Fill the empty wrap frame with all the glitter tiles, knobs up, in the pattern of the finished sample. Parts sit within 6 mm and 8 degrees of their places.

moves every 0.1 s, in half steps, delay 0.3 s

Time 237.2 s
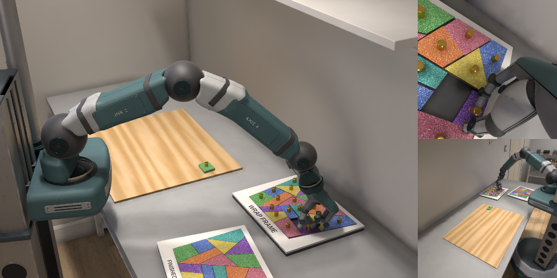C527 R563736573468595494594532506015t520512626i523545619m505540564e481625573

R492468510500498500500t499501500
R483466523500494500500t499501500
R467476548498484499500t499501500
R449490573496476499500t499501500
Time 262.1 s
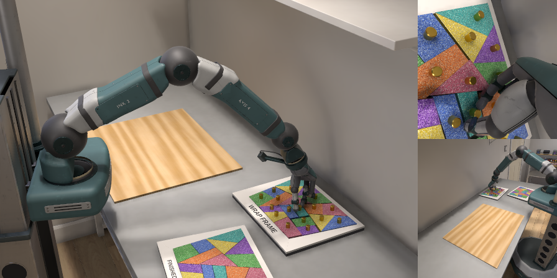C527 R561736601497591459569531565013t519514625i520543618m505540564e478621589

Rt501508499i499497497
Rt502507499i499496497
Ri499496497
hold
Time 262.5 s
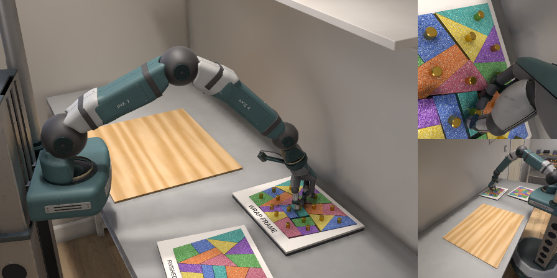C527 R561736600497591459569531565006t518520625i521542616m505540564e478621589

Rt502506499
hold
hold
R499498497t501505500i500498499
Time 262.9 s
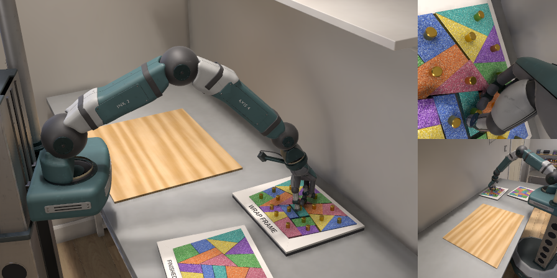C527 R561736601497591459569531565005t519521625i520541615m505540564e478621589

R498496495498498499500
R498496495
R500500496t501504499
R501502498
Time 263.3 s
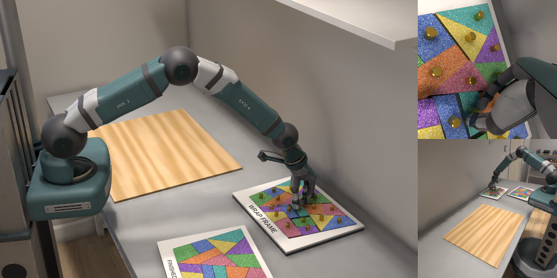C527 R561736600497591459569531565005t520521625i520541615m505540564e478621589

Rt500504499
hold
hold
Rt499496500i500501501
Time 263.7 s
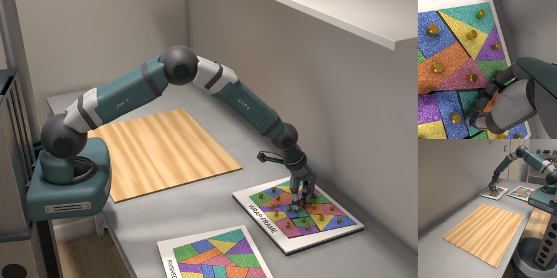C527 R560735600497591459568532566005t521521625i521542615m505540564e478620588

hold
Rt499496500
Rt500496500i500501501
Rt500496500
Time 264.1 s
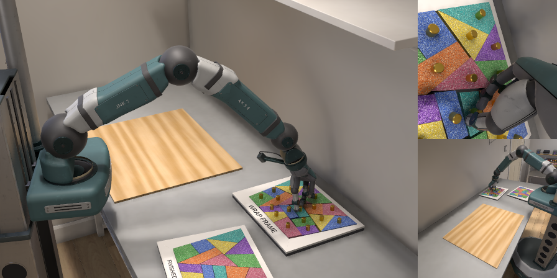C527 R560735600497591459568532566005t521521625i521542615m505540564e478620588

Rt500498500
Rt499498500
hold
Rt498499500i500499500
hold
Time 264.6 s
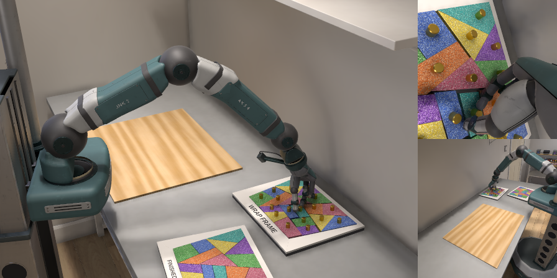C527 R560735600497591459568532566012t520514625i521543617m505540564e478620588

hold
R501500503i500501501
R503500503i500501501
R503490503
R500478500
R491458497499498497500
R479440492500496496500
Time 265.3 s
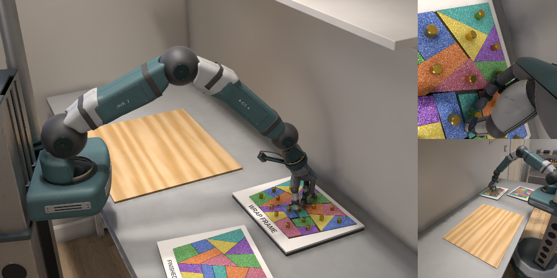C527 R561735600497591459568532566013t518514625i521543618m505540564e478621589

R461410485498494493500
R443384477495490490500
R425360468494486487500
R415344464493486485500
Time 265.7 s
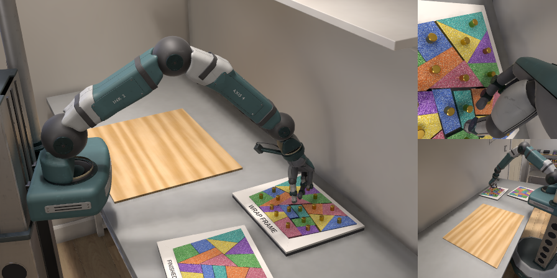C527 R558725599500591458568530567013t518514625i521543618m505540564e475614588

R411338463493486485500
R413344464492488486500
R425362466492490488500
R440390471493492491500
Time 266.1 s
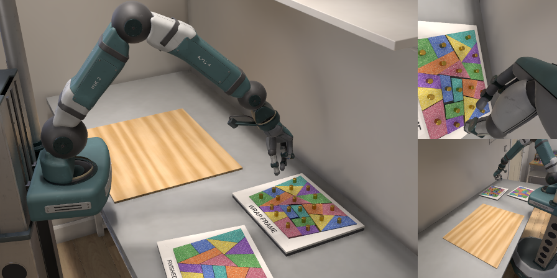C527 R543695593515588455565526572013t518514625i521543618m505540564e453591583

R463430480495494496500
R481462489496498499500
R494486493
R500496496
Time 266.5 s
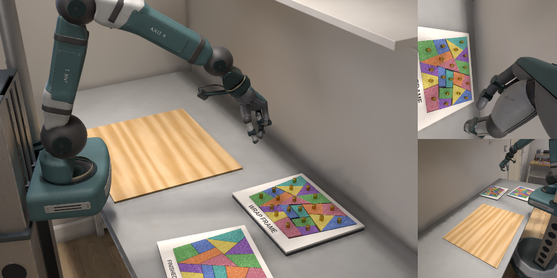C527 R529669587526584453561523575013t518514625i521543618m505540564e424577578

hold
hold
R500500500500500500500
R500500500
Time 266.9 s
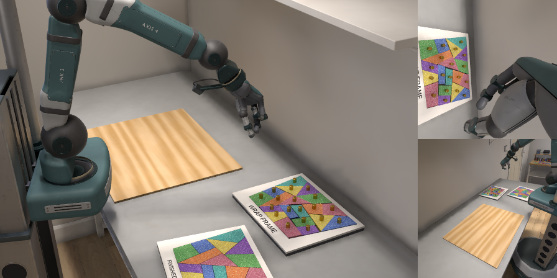C527 R527666586526584452561524576013t518514625i521543618m505540564e419576578

hold
hold
hold
hold
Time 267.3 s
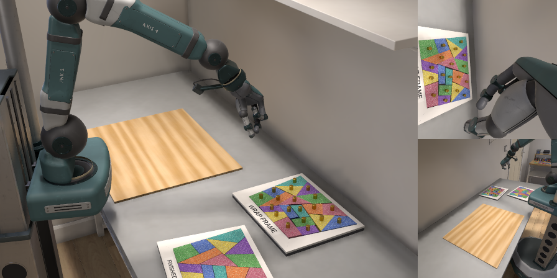C527 R527666586526584452561524576013t518514625i521543618m505540564e419576578

hold
hold
hold
hold
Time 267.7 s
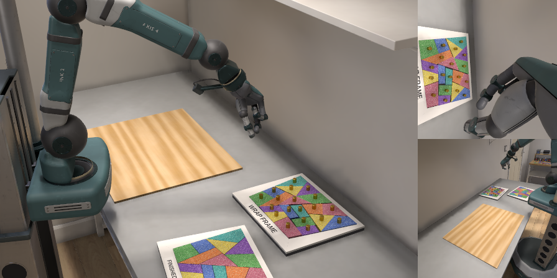C527 R527666586526584452561524576013t518514625i521543618m505540564e419576578

done
